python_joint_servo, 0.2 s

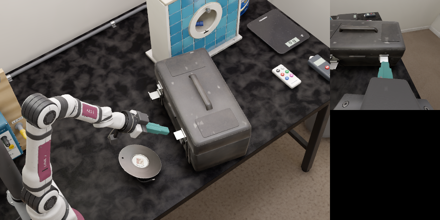R joints -16 13 134 -120 32 134, 436 22 953, 71 -23 -66, -34 -94 -3, 0. Camera -39 -777 2301, 31 51 -80, 81 -58 -6
arm.servo_j([-0.288, 0.235, 2.345, -2.100, 0.551, 2.332])
arm.gripper.move(0.000)

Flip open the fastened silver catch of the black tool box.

arm.servo_j([-0.278, 0.254, 2.334, -2.154, 0.510, 2.319])
